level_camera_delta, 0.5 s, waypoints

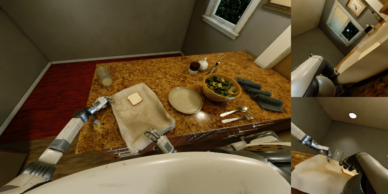R 27 630 142, -66 63 40, -36 -73 57, 95, tips 15 -9 124, 21 102 125, 4 102 125, -12 103 122, -28 100 105. L -272 646 434, 37 74 56, -50 67 -55, 0, tips 14 -41 124, 22 -50 125, 5 -49 127, -12 -47 122, -27 -49 110. Base. Head -9 53. Camera 1597, 0 80 60, 100 0 0

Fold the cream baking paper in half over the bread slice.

R483499512505500502499t500500500i500500500m500500500r500500500l500502499 L500500500t504478490i498513495m499508496r500499500l500500500 B500500500 E499500
